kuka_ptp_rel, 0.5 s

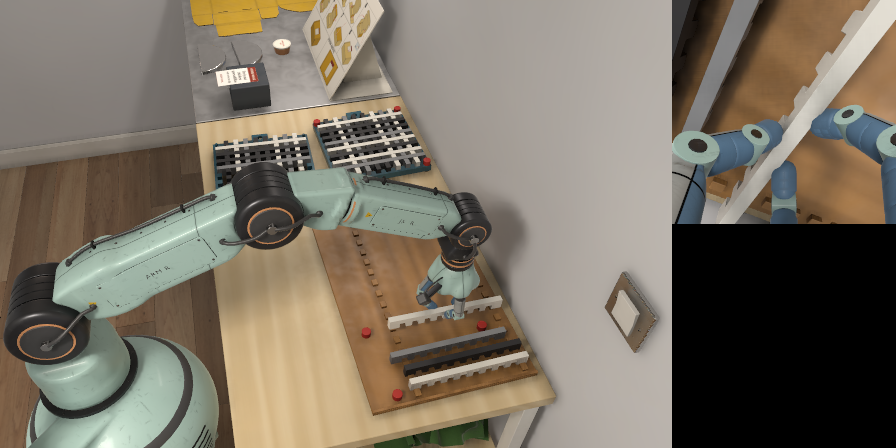R joints 134 67 51 6 65 -93, -492 -494 57, 0 -1 -100, 73 -69 0, 26, tips 0 -10 146, 22 14 146, -24 14 146. Torso joints 291. Base. Camera -702 254 1073, 37 -59 -72, -85 -53 0

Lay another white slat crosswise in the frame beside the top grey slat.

PTP_REL {A1 -7.75, A2 -10.09, A3 14.74, A4 1.01, A5 -5.18, A6 7.46}
GRIP(11.5)
